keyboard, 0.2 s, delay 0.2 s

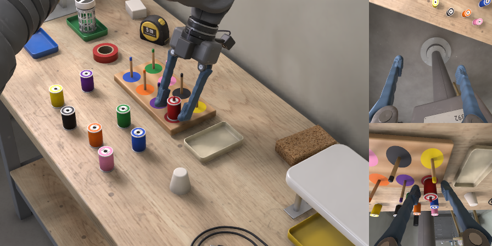R -13 814 1009, -31 89 -32, 75 3 -66, 50. L -405 544 938, 0 100 0, 68 0 -73, 124. Camera 863, 1 65 76, 100 -1 0

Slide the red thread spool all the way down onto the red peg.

R> r16 x1
